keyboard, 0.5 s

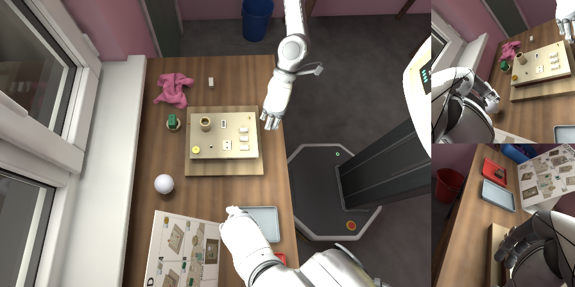R 170 756 388, -2 100 1, -36 0 -93, 32, tips 15 27 134, 26 75 135, 7 75 135, -11 43 71. L 46 583 21, 0 100 0, 51 0 -86, 74, tips 9 10 133, 16 -112 134, 6 -47 80, -11 -43 71. Base. Camera 871, -3 93 37, 100 3 0

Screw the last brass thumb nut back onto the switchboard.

R> d12 r2 w74 q42
